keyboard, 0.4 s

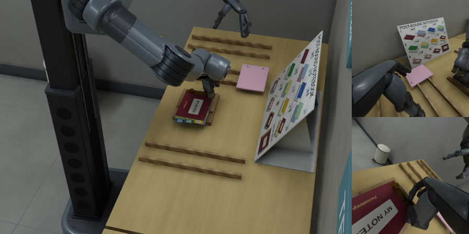R 95 1244 1495, 1 100 -1, -6 1 100, 4, tips 15 31 107, 25 57 109, 6 45 63, -13 42 57. L 186 1129 1736, -25 88 -41, -90 -5 43, 96, tips 17 12 122, 29 -105 124, 6 -107 125, -18 -107 121. Base. Camera 1288, -1 67 74, 100 2 0

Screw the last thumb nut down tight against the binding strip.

R> a1 s1 e18 x4
